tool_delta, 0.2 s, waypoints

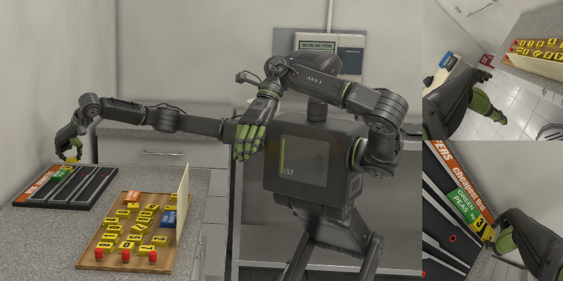R -459 614 1945, 12 92 39, -99 13 0, 18, tips 16 24 124, 16 70 125, 7 45 62, -10 42 56, -22 42 51. L 112 433 1471, 0 100 0, 55 0 83, 96, tips 15 12 123, 21 -106 124, 4 -106 125, -13 -107 122, -28 -104 102. Base. Camera 671, 1 27 96, 100 -3 0

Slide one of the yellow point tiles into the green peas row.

R495511507505500510485t501516496i502485496m500499501r500500501l500500500 L500500500 B500500500
